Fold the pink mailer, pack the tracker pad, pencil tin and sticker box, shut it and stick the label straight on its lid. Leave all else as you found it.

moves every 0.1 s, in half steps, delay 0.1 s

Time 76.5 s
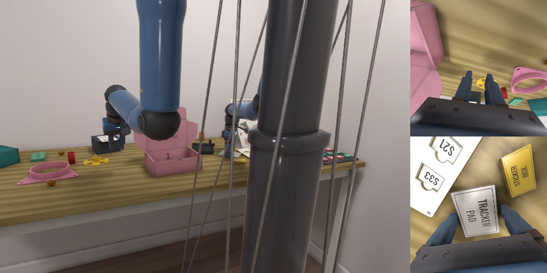C514 R536599549499600499467499406093e559520475 L415571476481592536412500453029e474525392

hold
R500500500
R500500500500500500497
hold
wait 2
R500500500500500500497
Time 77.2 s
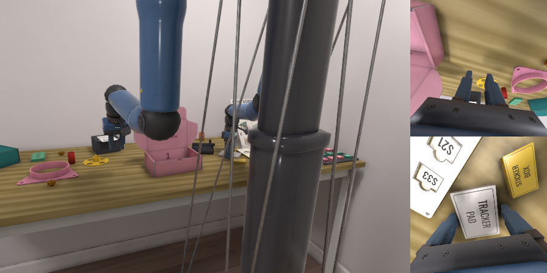C514 R536600549499600499467499406090e559520475 L415571476481592536412500453029e474525392

hold
R500498500500500500497
hold
R501500498500500500497
hold
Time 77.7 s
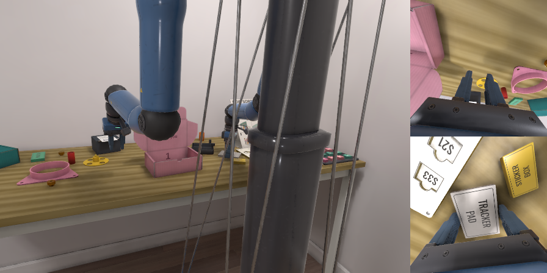C514 R536600549499600499467499406081e559520475 L415571476481592536412500453029e474525392

R501500498500500500497
hold
R500500500500500500497
hold
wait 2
R500478500
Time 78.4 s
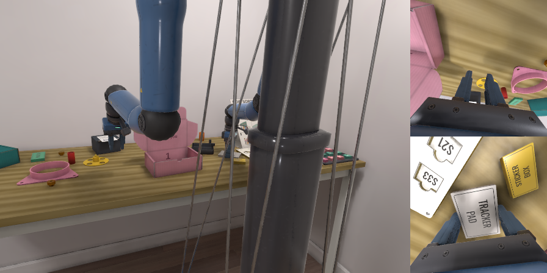C514 R536600549499600500467499406079e559520475 L415571476481591536412500453029e474525392

R500452500
R500426500
R500408496
R490406481500504500500
R476418463500510500500
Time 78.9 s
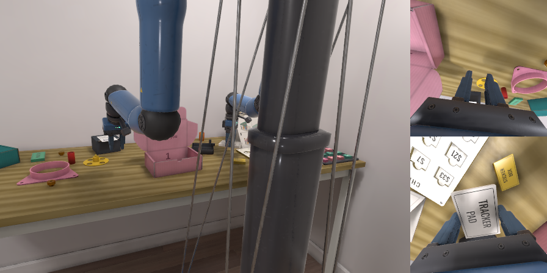C514 R535580547499600500466499406079e560522471 L415571476481592536412500453029e474525392

R461450438498520499500
R449478421498526499500
R443496412498530499500
R441500413500532500500
R438502415500530500500
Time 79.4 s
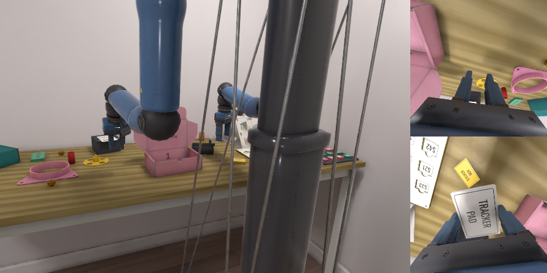C514 R522573527499600500444500417079e561524458 L415571476481592536412500453029e474525392

R433504421497530501500
R421506436497530501500
R410506451500532500500
R401506467500532500500
R396506476499530502500
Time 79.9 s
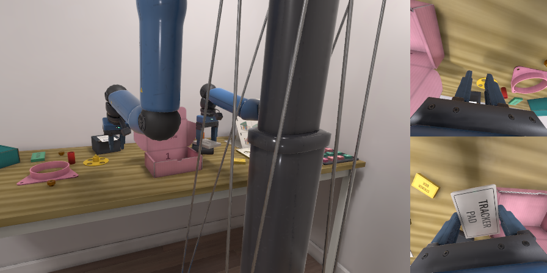C514 R500575511500600500422500437079e557524456 L415571476481592536412500453029e474525392

R397504478499530502500
R405504481499528502500
R420504485499516502500 L501498498
R443502487499506502500
R469500492499502502500
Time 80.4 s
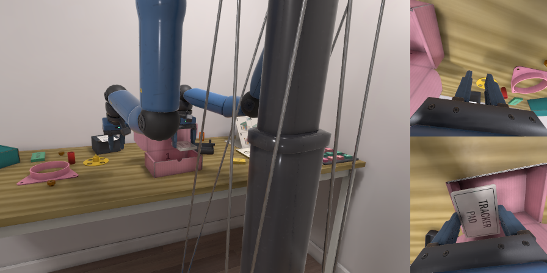C514 R476577506499600500412499453079e543521462 L415571476481592536412500453029e474525392

hold
hold
hold
hold
R500514500
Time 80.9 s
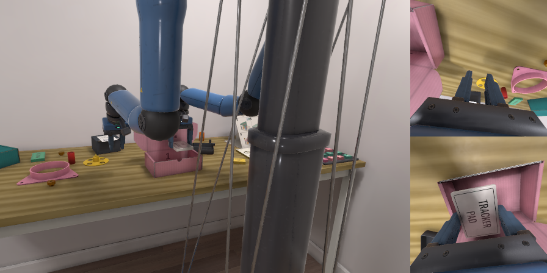C514 R475577506499600499412499453079e543520462 L415571476481592536412500453029e474525392

R500532500
R500550500
R500562500
R500570500
R500566500
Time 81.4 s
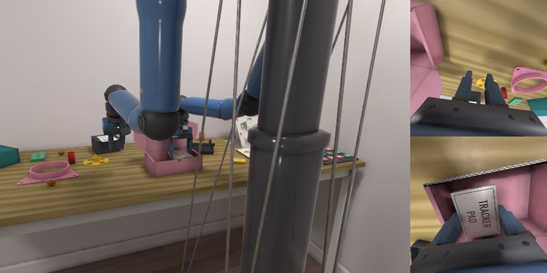C514 R475592506499600499412499453079e542520463 L415571476481592536412500453029e474525392

R500546500
R500524500
R500508500
R500504500500500500510
hold
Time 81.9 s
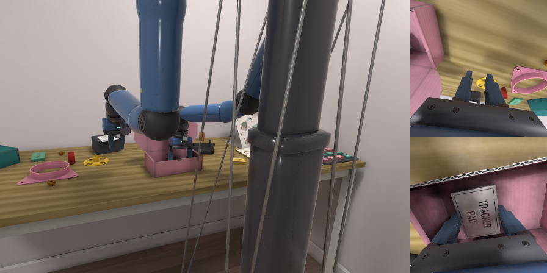C514 R475599506499600500412499453079e540519464 L415571476481591536412500453029e474525392

hold
hold
hold
hold
R501500498
hold
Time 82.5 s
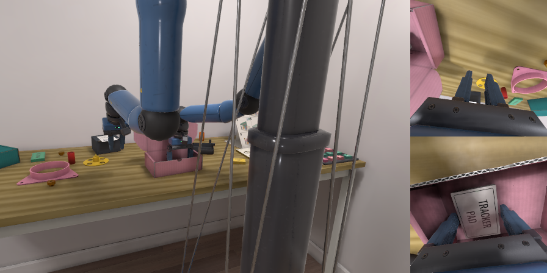C514 R475599506499600499412499453089e540519464 L415571476481592536412500453029e474525392

hold
R500476500
R500450500
R502424501
R508410501500498500497
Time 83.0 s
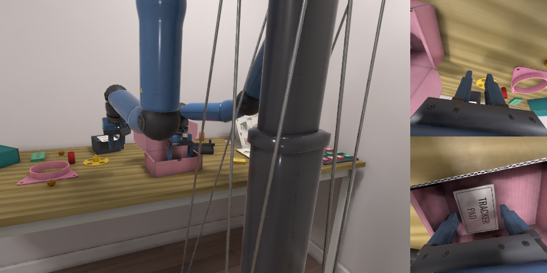C514 R475592506499600499412499453089e542520463 L415571476481592536412500453029e474525392

R529412509500492500500
R554428516500482500500
R580460521500470500500
R597490526501460498500
R605504527501454498497
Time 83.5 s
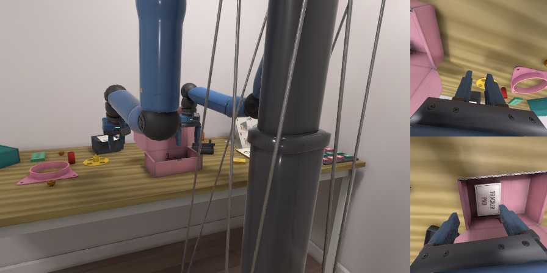C514 R489574510498600500421498438086e553523459 L415571476481592536412500453029e474525392

R605508527501452498500
R605510529501454498497
R605510529501454498500
R603508528500454500497
R605508529500454500500
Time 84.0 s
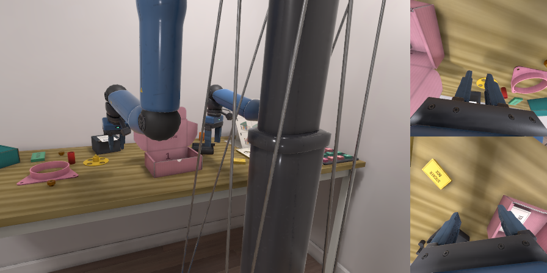C514 R517576517499600499456499410077e564525452 L415571476481591536412500453029e474525392

R603508528503456499497
R597508526503458499500
R578508521501472498497
R558506516501488498500
R531502509501496498497
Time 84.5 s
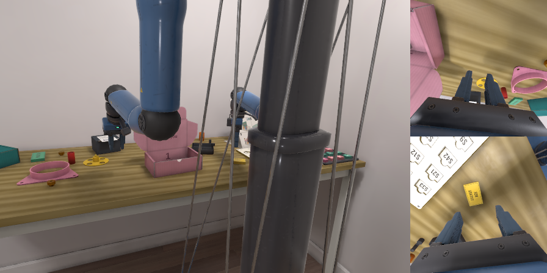C514 R542578524498600499488499401071e567525448 L415571476481591536412500453029e474525392

R509500504
R502500501501500498497
hold
R500500500500502500497
hold
